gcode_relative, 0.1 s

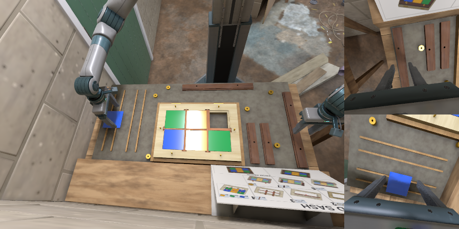R 498 -596 94, 0 1 -100, 99 10 0, 110. L 562 269 92, 0 0 -100, -1 -100 0, 49. Base. Camera 880 -162 881, -44 -15 -89, -8 99 -13

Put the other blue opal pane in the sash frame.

T1 G91 G1 X-1.4 Y-4.7 Z-0.5 A0.1 B-0.1 C-0.7 S110.2
